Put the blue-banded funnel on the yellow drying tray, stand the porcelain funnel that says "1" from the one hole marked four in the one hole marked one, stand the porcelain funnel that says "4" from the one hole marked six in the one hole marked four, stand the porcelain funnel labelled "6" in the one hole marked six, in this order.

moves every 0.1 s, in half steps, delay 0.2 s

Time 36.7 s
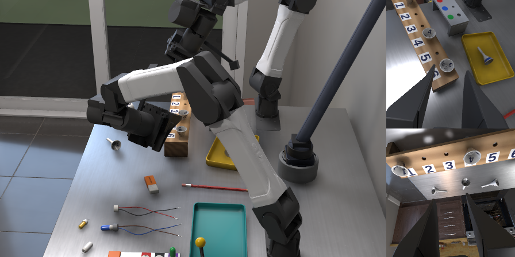C531 R494678603452587505500506400044 L488683563553559561580491441043

done
